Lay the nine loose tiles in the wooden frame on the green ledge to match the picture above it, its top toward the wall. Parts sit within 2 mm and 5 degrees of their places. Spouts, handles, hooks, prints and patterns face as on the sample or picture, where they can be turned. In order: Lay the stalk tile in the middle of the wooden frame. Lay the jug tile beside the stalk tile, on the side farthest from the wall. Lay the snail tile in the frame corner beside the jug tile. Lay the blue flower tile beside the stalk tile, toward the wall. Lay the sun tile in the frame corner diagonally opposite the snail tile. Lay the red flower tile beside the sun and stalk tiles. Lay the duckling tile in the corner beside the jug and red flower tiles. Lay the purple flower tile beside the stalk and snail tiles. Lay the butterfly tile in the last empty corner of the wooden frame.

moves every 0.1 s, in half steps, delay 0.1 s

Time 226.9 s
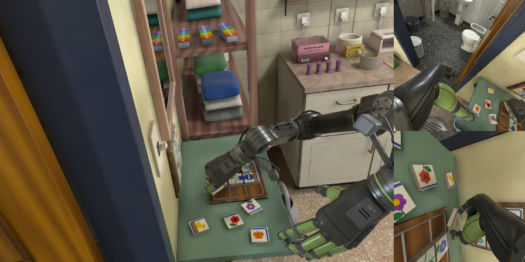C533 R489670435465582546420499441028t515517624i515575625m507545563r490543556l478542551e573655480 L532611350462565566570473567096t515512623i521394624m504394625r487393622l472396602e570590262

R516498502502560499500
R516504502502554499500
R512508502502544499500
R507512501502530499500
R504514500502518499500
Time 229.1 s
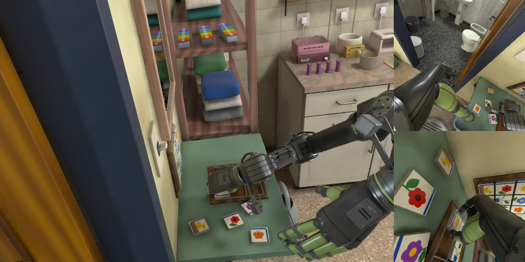C533 R494678436499582557400500498028t514517624i515575625m507545563r490543556l478542551e566664464 L532611350462565566570473567096t515512623i521394624m504394625r487393622l472396602e570590262

Rt500498500i500502500
Rt500496500i500504500
Rt500494500i500507500m500499503r500499502l500499501
Rt500495500i500507500m500500506r500497503l501497503
Rt500497500i500504500m500500506r500498506l500499504
Rm500500506r500499504l501498504
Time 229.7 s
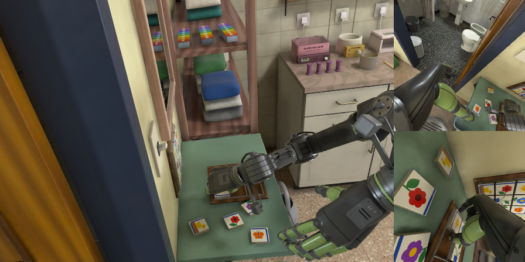C533 R494678436499582557400500498038t515511624i515583625m507544567r490540558l478540553e566664464 L532611350462565566570473567096t515512623i521394624m504394625r487393622l472396602e570590262

R503494501m500500505r500500503l501499506
R503488501t500501500m500499504r500500502
R502478499m500500503r500500502
R501468497r500500502
R505466485500496500500r500500502l500500501
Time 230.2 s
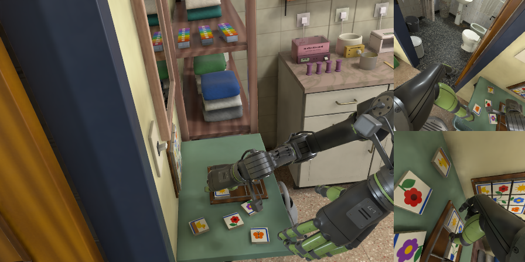C533 R495675437499582557400500498038t515511624i515583625m507544574r490540563l479539559e565663464 L532611350462565566570473567096t515512623i521394624m504394625r487393622l472396602e570590262

R510470466503490501500r500500502
R518480443506484500500
R524488421507478501500
R525498409507476501500
R525504409507476501500
